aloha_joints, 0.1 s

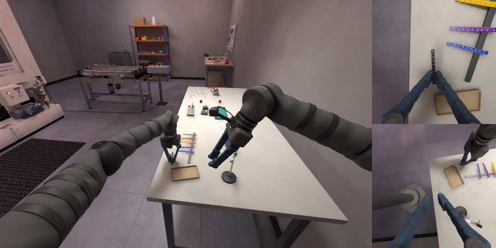R joints 87 37 -72 105 -109 100 -52, 500 -48 230, 0 42 -91, 100 0 0, 22. L joints 79 10 -83 38 -133 102 -7, 709 150 14, 1 0 -100, -6 -100 0, 3. Camera 109 9 601, 86 9 -51, 10 -99 0
[1.378, 0.176, -1.445, 0.658, -2.314, 1.774, -0.127, 0.02, 1.526, 0.644, -1.260, 1.827, -1.906, 1.743, -0.914, 0.18]

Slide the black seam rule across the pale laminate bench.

[1.373, 0.166, -1.438, 0.638, -2.320, 1.780, -0.046, 0.04, 1.526, 0.643, -1.261, 1.826, -1.906, 1.743, -0.915, 0.17]
